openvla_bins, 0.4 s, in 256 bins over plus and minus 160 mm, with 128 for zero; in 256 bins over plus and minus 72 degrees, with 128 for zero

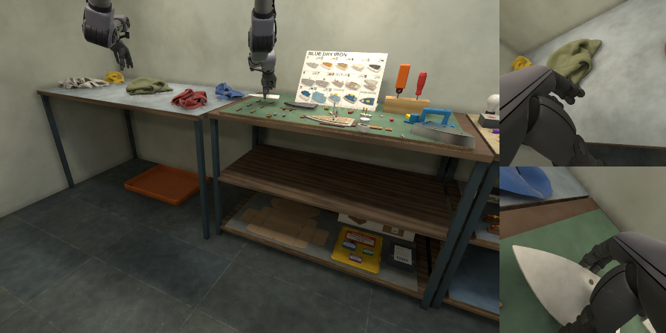R 86 -392 1520, 0 91 42, 13 -42 90, 80, tips 15 1 124, 25 96 126, 5 97 125, -12 43 56, -28 40 51. L -632 -509 1416, -1 90 43, 6 43 -90, 96, tips 15 12 123, 26 -105 124, 5 -106 125, -16 -106 122, -40 -102 103. Base. Camera 1141, 1 -90 -43

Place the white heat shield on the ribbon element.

128 128 128 128 128 128 174 128 129 127 128 128 128 128 128 128 128 128 128 128 128 128 128 128 128 128 128 128 255 128 128 128 128 128 128 128 128 128 128 128 128 128 128 128 83 41 147
